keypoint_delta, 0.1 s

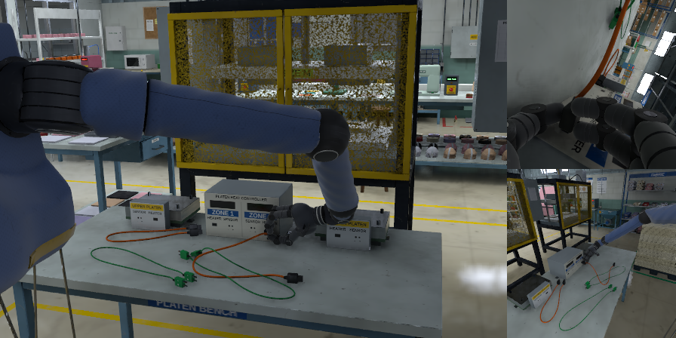R 29 633 1732, -88 30 38, -38 -92 -14, 10, tips 0 -43 173, 15 -12 158, -15 -9 161. Base. Camera 700, -1 24 97, 100 3 0

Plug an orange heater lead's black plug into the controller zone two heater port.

R500499504497491500504509502t500510497i500504504m500489494 B500500500
